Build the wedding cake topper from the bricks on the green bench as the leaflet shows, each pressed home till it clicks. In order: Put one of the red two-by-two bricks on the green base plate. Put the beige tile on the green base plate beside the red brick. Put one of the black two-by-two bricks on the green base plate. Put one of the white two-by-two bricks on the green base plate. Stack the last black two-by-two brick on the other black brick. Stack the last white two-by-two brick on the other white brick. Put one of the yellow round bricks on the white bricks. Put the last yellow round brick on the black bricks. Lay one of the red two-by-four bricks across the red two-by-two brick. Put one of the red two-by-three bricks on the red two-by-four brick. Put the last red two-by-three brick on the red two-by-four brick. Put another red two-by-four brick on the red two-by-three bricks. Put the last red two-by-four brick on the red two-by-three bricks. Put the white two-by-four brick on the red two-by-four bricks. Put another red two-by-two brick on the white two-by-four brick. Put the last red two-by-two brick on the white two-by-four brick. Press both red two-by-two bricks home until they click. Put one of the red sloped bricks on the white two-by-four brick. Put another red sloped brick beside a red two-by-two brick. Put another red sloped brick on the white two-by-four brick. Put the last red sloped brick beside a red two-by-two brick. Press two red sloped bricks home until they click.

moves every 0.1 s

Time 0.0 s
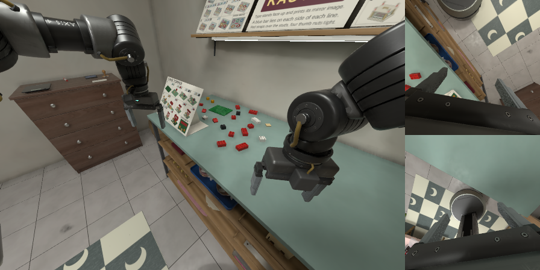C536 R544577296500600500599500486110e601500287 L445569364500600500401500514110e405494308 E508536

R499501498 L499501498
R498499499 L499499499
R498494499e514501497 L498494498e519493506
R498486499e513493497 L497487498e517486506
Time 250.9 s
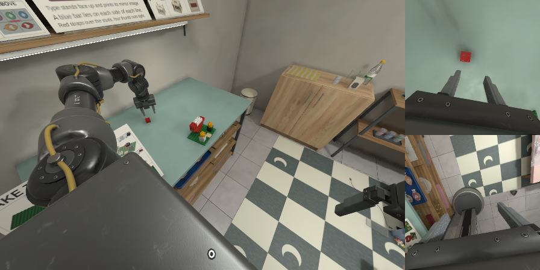C547 R581574259500600500577500436110e633501216 L413637424493598518591500540052e406550353 E540547

L469521511501492502500
L482520506
L494516502500498501500
L500509498
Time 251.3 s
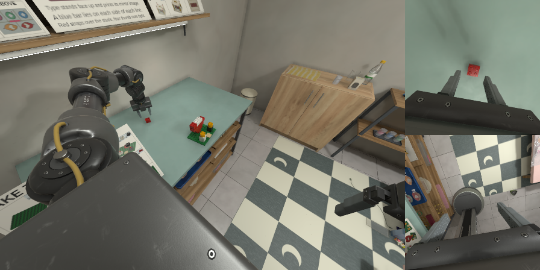C547 R581574259500600500577500436110e633501216 L406645428490598517589501546052e410554355 E540547

hold
hold
hold
hold
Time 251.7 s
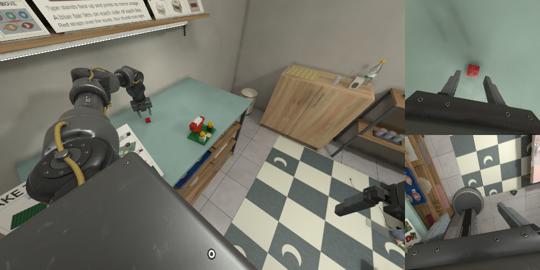C547 R581574259500600500577500436110e633501216 L406645428490598518589501546052e410554356 E540547

L503509497
L503517498500500500500
L503522498
L501522498
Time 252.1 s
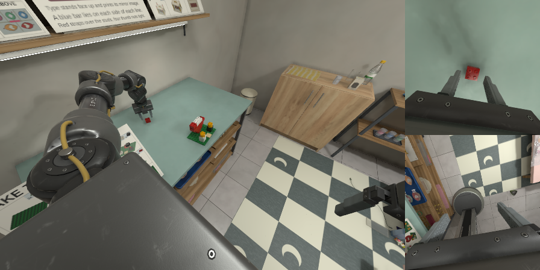C547 R581574259500600500577500436110e633501216 L406651429490598518589501545052e413557357 E540547

L501519497
L501514495
L502507495
L502503495
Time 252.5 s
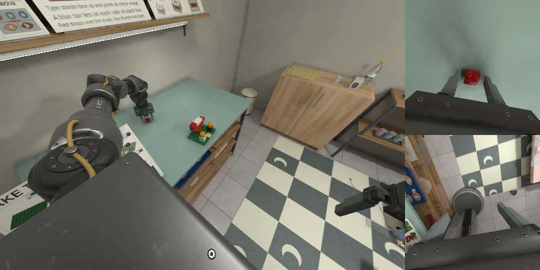C547 R581574259500600500577500436110e633501216 L406656430490598518589501545052e416560358 E540547

hold
hold
L502500494500499500460
L502500494500499500460
L502500494500500500460
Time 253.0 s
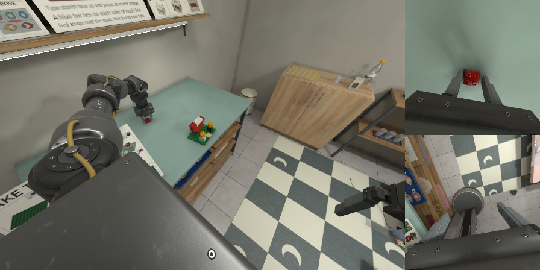C547 R581574259500600500577500436110e633501216 L406656430490598518589500546035e416561358 E540547

L502500494500500500464
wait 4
L502501494
hold
hold
L503492493
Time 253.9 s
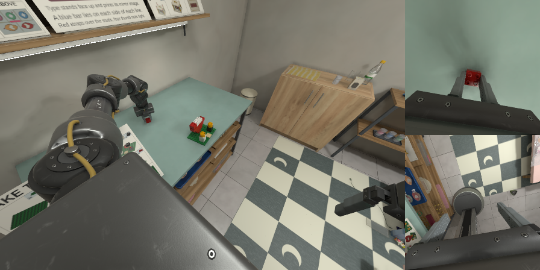C547 R581574259500600500577500436110e633501216 L406656430490598518589500546030e416561358 E540547

L506481493499501500500
L516464491499504500500e499483501
L531456489499508499500
L548462487499513500500
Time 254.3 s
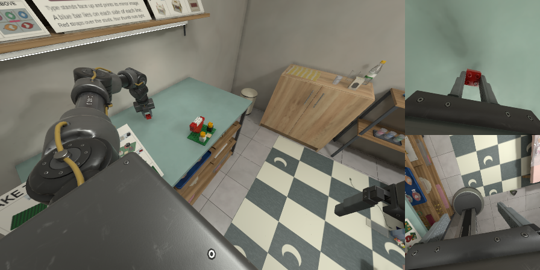C547 R581574259500600500577500436110e633501216 L411645428492598519591500540030e411553355 E540547

L560475487498517500500
L567484489498519500500
L569486490498520500500
L569486489498520499500
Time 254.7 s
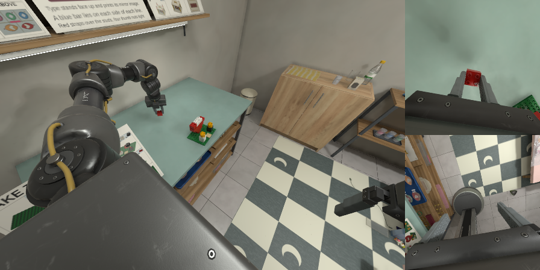C547 R581575259500600500577500436110e633501216 L435636425496598519599501517030e414549357 E540547

L569485487499521499500
L568484487499520499500
L568484488500520500500e529491511
L568485489500520500500
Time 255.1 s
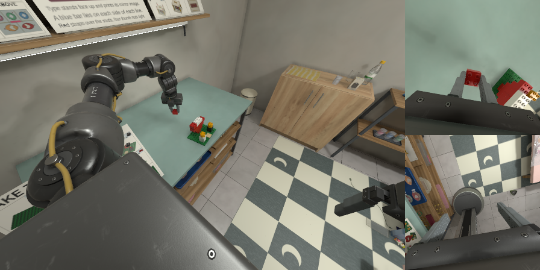C547 R581574259500600500577500436110e633501216 L461630421502598519599500489030e424545362 E540547

L567486489500521500500
L567485489501520499500
L565486489501519499500
L556495490501516500500
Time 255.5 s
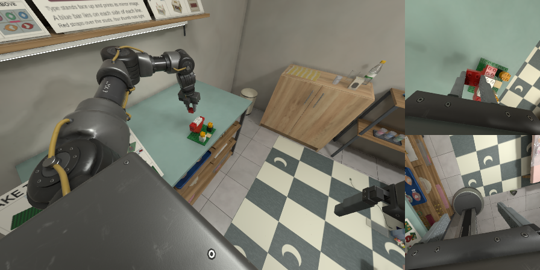C547 R581575259500600500577500436110e633501216 L487624417507598519593500462030e439541366 E540547

L543506493501512500500
L524514496501507500500
L511516499
L502511499500501499500
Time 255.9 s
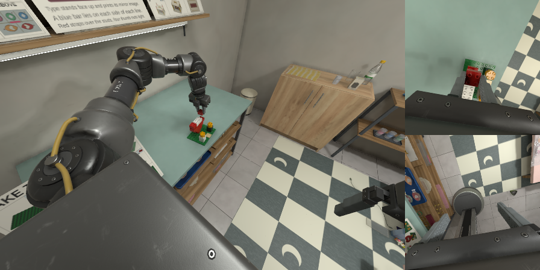C547 R581575259500600500577500436110e632501216 L499627416509598519587501451030e447543367 E540547

hold
hold
hold
hold
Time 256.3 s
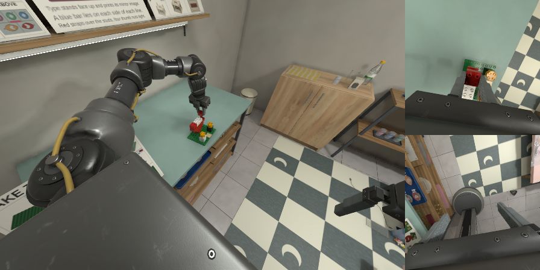C547 R581575259500600500577500436110e633501216 L499628416510598519587500451030e447544367 E540547

hold
hold
hold
hold
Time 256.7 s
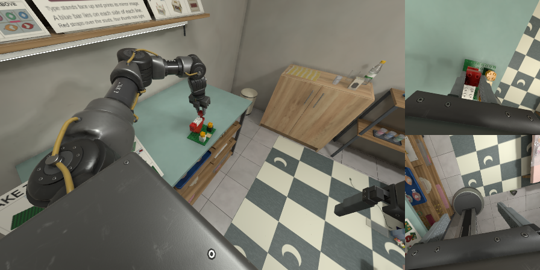C547 R581575259500600500577500436110e633501216 L499628416510598519587500451030e447544367 E540547

hold
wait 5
L502502499
L502505499500500501500
L502509499
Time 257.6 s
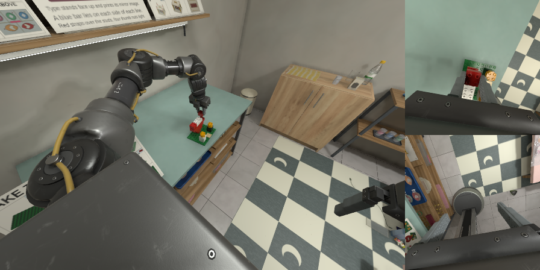C547 R581575259500600500577500436110e633501216 L499629416510598519587500451030e448544367 E540547

L501512498
L500513498
L500510498
L500506498
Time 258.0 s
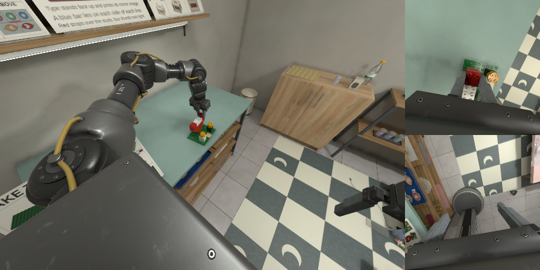C547 R581575259500600500577500436110e633501216 L499633416509598519587501451030e448546367 E540547

L501504498
L501504498
L501504498
L500505498499500500500
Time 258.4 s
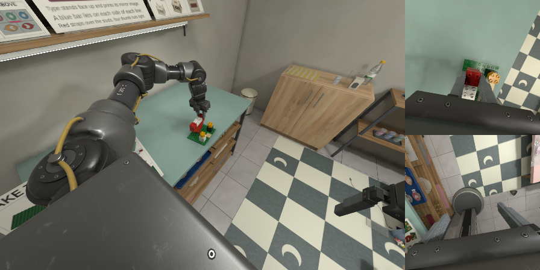C547 R581575259500600500577500436110e633501216 L499634416509598519587501451030e448547367 E540547

L499505498
L499504498499500501500
hold
hold
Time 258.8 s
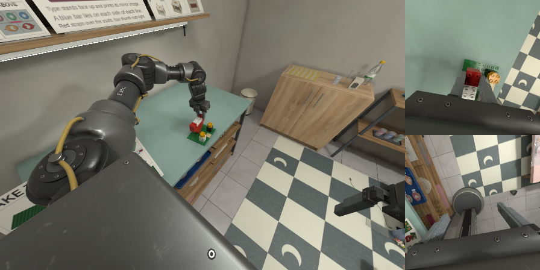C547 R581575259500600500577500436110e633501216 L499635416509598518587501451030e448547368 E540547

L500502499
L501501499500500500510
L501500499
hold
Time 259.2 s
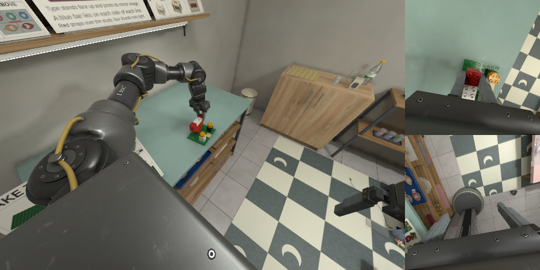C547 R581575259500600500577500436110e633501216 L499635416510598518587500451036e448547367 E540547

L502500498
L502499498
L501491497
L500481497500503501540
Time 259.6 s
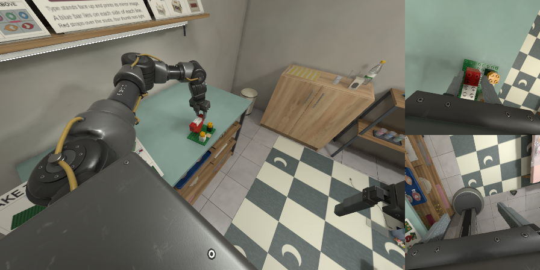C547 R581575259500600500577500436110e633501216 L499634415510598518587501451040e448546367 E540547

L498472493500514504540
L497470490499527506532e495480498
L496480487498539509500
L496493487497546510500
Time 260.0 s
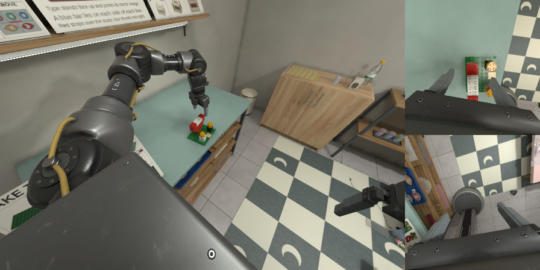C547 R581575259500600500577500436110e633501216 L498623413508599515567506426083e448538367 E540547

L494503487497550510500
L495504488496550508500
L495504488496550507500
L495503488496550506500
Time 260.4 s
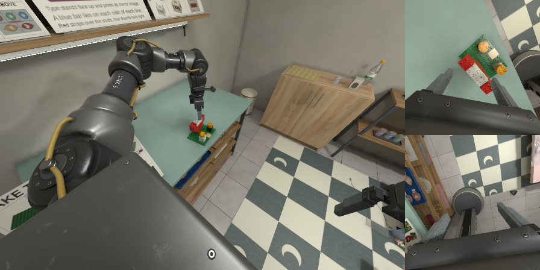C547 R581575259500600500577500436110e633501216 L495624408503600506504506400086e450536366 E540547

L496503489496543504500
L497505490496535503500
L498509493497522502500
L499511496498513502500
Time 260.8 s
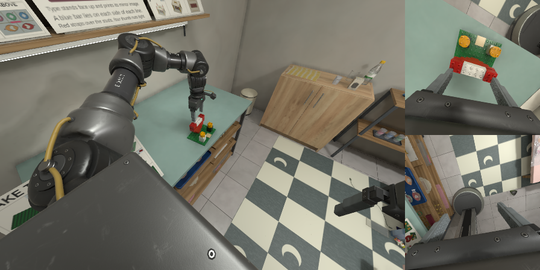C547 R581575259500600500577500436110e633501216 L493626405500600501456501410086e451535366 E540547

L500509497499506501500
L501504498
hold
hold
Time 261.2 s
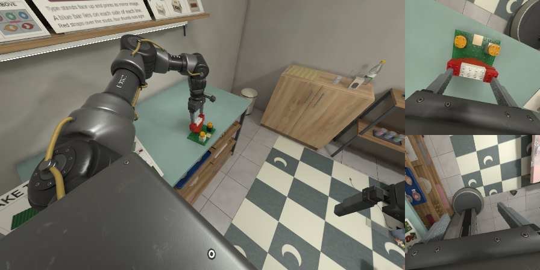C547 R581575259500600500577500436110e633501216 L493628405500600500451500413086e452535366 E540547

hold
hold
hold
hold
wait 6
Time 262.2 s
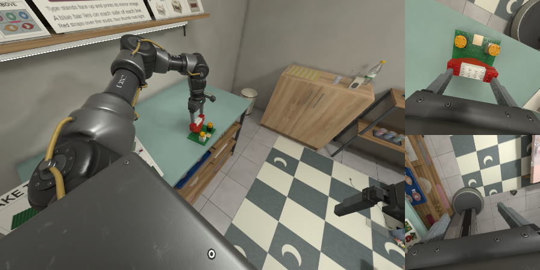C547 R581575259500600500577500436110e633501216 L493628405500600500451500413086e452535366 E540547

L500500496501492499466e491503500
L498499494502482499500
L496498491503470498500
L495496489504461496500
